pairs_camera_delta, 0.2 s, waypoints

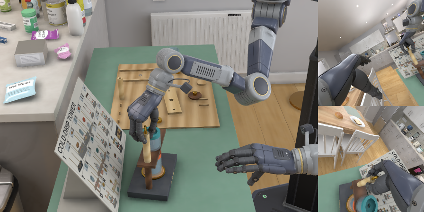R -38 91 1303, 4 85 53, -77 36 -53, 13, tips 15 33 124, 25 60 125, 7 61 125, -10 43 56, -22 42 51. L 190 159 1076, -69 53 49, 72 53 45, 96, tips 15 12 123, 21 -106 124, 4 -106 125, -13 -107 122, -28 -104 102. Base. Camera 1013, -3 -84 -54

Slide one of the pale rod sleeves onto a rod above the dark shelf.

R: position x=+0 y=+0 z=+0 grip=-13 thumb thumb_x=+0 thumb_y=+4 thumb_z=-1 index index_x=-1 index_y=-3 index_z=-1 middle middle_x=+0 middle_y=-2 middle_z=-1 ring ring_x=+0 ring_y=+0 ring_z=+0 little little_x=+0 little_y=+0 little_z=+0 | L: position x=+0 y=+0 z=+0 | base forward=+0 left=+0 turn_left=+0.0
